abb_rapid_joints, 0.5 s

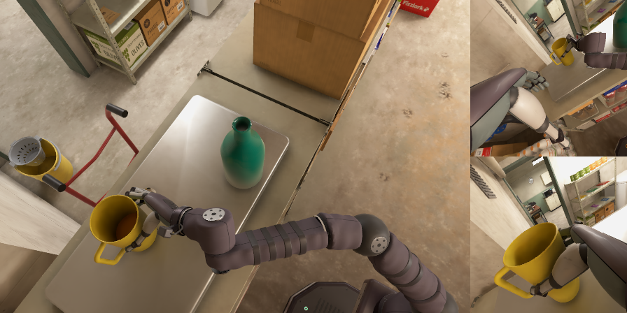R joints -5 49 45 59 -94 42 124, 853 61 1399, 54 70 -46, 79 -62 0, 95, tips 15 -10 141, 21 99 141, 4 100 141, -13 100 136, -28 96 121. L joints -28 14 28 39 -50 109 22, 457 195 1587, 0 0 -100, -100 0 0, 114, tips 15 24 137, 21 -109 141, 4 -109 140, -13 -110 136, -28 -111 118. Torso joints 588. Camera 522 43 2123, 24 -34 -91, -86 -51 -4
T_ROB_R: MoveAbsJ [-5.4,49.1,45.2,59.3,-94.1,42.0,123.8], vmax, fine, tool0;
T_ROB_R: g_MoveTo 94.7;
T_ROB_R: Set_thumb [15.3,-10.2,140.8];
T_ROB_R: Set_index [20.7,98.9,140.6];
T_ROB_R: Set_middle [3.7,99.9,140.6];
T_ROB_R: Set_ring [-12.9,100.4,135.9];
T_ROB_R: Set_little [-27.8,95.7,121.0];
T_ROB_L: MoveAbsJ [-27.6,13.8,27.5,39.4,-50.1,108.6,21.8], vmax, fine, tool0;
T_ROB_L: g_MoveTo 114.2;
T_ROB_L: Set_thumb [15.1,24.4,137.4];
T_ROB_L: Set_index [21.0,-109.2,140.6];
T_ROB_L: Set_middle [4.0,-109.3,140.5];
T_ROB_L: Set_ring [-12.5,-110.0,135.9];
T_ROB_L: Set_little [-28.1,-111.1,118.1];
Set_torso [587.5];

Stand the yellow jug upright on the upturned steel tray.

T_ROB_R: MoveAbsJ [-2.2,35.5,45.3,73.8,-94.0,45.9,130.6], vmax, fine, tool0;
T_ROB_R: g_MoveTo 79.8;
T_ROB_R: Set_thumb [16.4,30.6,142.0];
T_ROB_R: Set_index [20.1,72.0,139.2];
T_ROB_R: Set_middle [4.1,84.1,138.9];
T_ROB_R: Set_ring [-12.2,92.2,136.5];
T_ROB_L: MoveAbsJ [-27.6,13.6,27.5,39.7,-50.1,108.5,21.9], vmax, fine, tool0;
